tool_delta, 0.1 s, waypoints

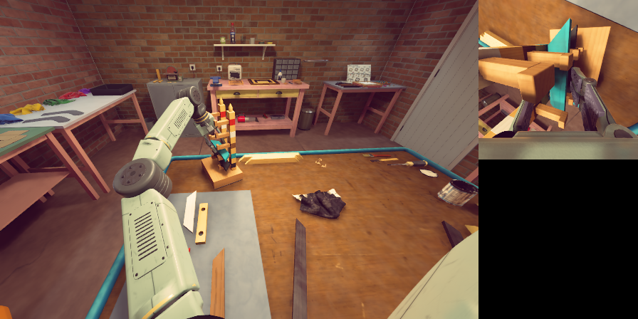R -101 386 662, 35 92 17, -82 39 -42, 45. Base. Head -29 36. Camera 577, 0 58 81, 100 0 0

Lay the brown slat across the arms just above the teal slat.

R501556477500499500500 B500500500 E504500
